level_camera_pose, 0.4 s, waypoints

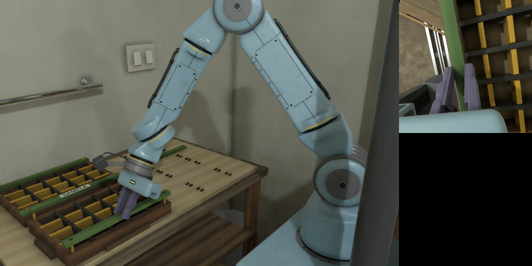R -182 420 679, -38 83 -42, -74 0 67, 16. Base. Camera 500, 0 33 94, 100 1 0
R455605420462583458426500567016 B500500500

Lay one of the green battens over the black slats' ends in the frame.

R455607420462583458426500567000
